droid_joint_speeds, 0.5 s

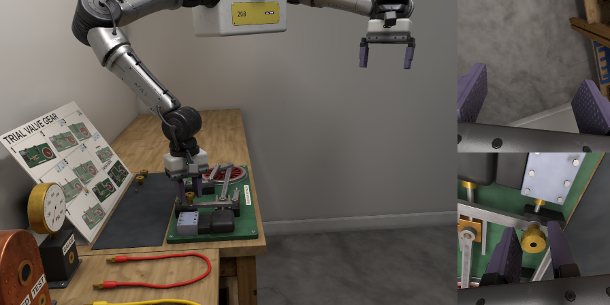R joints 58 69 -108 92 72 -44 -137, 374 -479 74, 0 0 -100, -18 -98 0, 31. L joints 71 15 -72 82 -107 91 -7, 573 6 344, 2 -15 -99, -94 -35 3, 94. Torso joints 746. Base. Camera 1132 -890 450, -78 55 -31, 59 80 -6

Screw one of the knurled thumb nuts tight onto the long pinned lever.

[-0.03, 0.00, 0.03, 0.00, -0.01, -0.01, 0.27, 1.00, 0.00, 0.00, 0.00, 0.00, 0.00, 0.00, 0.00, 0.00, 0.000, 0.000, 0.000, 0.000]
